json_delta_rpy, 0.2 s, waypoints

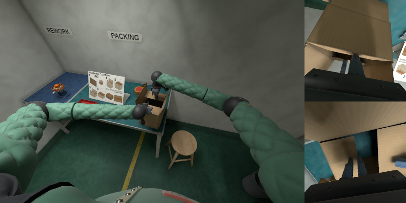R 817 29 219, 0 0 -100, -97 23 0, 13. L 705 88 218, 75 -17 -64, 23 97 0, 0. Base. Head 5 46. Camera 146 9 877, 69 6 -72, 8 -100 0

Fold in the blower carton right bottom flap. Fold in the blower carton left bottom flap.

{"right": {"position": {"x": -11.0, "y": 2.1, "z": -1.5}, "rotation": {"roll": -0.1, "pitch": 0.1, "yaw": 0.0}, "grip": 0.48}, "left": {"position": {"x": -1.4, "y": 0.2, "z": -2.8}, "rotation": {"roll": 0.1, "pitch": 0.3, "yaw": 0.0}}}
